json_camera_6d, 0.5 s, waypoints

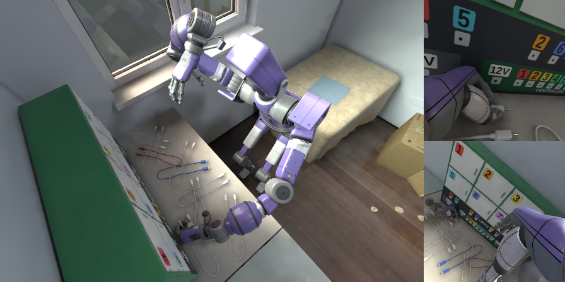R -78 -179 738, 7 54 84, -69 63 -35, 96, tips 15 -12 123, 21 106 124, 4 106 125, -13 107 122. L -143 386 943, -45 -12 88, 75 -59 31, 0, tips 15 -37 124, 17 -58 125, 6 -44 66, -10 -41 58. Base. Camera 1006, -7 -54 -84
{"right": {"position": [-0.078, -0.179, 0.738], "rotation": [0.716, 0.557, -0.421, -0.695, 0.631, -0.346], "gripper": 0.096, "thumb": [0.015, -0.012, 0.123], "index": [0.021, 0.106, 0.124], "middle": [0.004, 0.106, 0.125], "ring": [-0.013, 0.107, 0.122]}, "left": {"position": [-0.143, 0.386, 0.943], "rotation": [-0.482, -0.801, -0.354, 0.749, -0.587, 0.307], "gripper": 0.000, "thumb": [0.015, -0.037, 0.124], "index": [0.017, -0.058, 0.125], "middle": [0.006, -0.044, 0.066], "ring": [-0.010, -0.041, 0.058]}, "base": [0.000, 0.000, 0.000]}

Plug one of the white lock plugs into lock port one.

{"right": {"position": [-0.078, -0.179, 0.738], "rotation": [0.715, 0.557, -0.421, -0.695, 0.631, -0.346], "gripper": 0.096, "thumb": [0.015, -0.012, 0.123], "index": [0.021, 0.106, 0.124], "middle": [0.004, 0.106, 0.125], "ring": [-0.013, 0.107, 0.122]}, "left": {"position": [-0.117, 0.380, 0.904], "rotation": [-0.579, -0.708, -0.404, 0.588, -0.706, 0.394], "gripper": 0.000, "thumb": [0.019, -0.068, 0.108], "index": [0.022, -0.026, 0.109], "middle": [0.006, -0.045, 0.063], "ring": [-0.010, -0.042, 0.056]}, "base": [0.000, 0.000, 0.000]}
